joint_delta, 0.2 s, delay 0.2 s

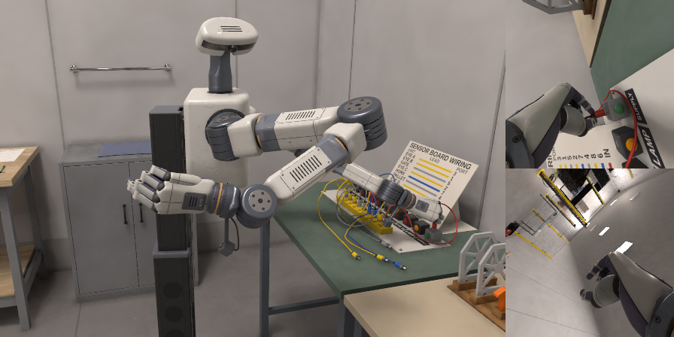R joints 104 26 103 125 -48 47 -135, -100 -525 452, -76 60 25, -60 -79 8, 12, tips 15 28 125, 15 66 125, 6 44 74, -10 40 66, -22 39 59. L joints 63 4 -86 42 0 -37 18, 803 78 87, 62 55 -56, -67 75 0, 0, tips 14 -36 124, 16 -58 126, 6 -44 70, -10 -40 60, -21 -39 55. Torso joints 815. Base. Camera 58 -1311 710, 6 96 -29, 100 -7 0

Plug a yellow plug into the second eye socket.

R500500501500500500501501t500500500i500500500m500500500r500500500l500500500 L511525485583524437504512t501508501i498492499m500500504r500500504l500500504 B500500500
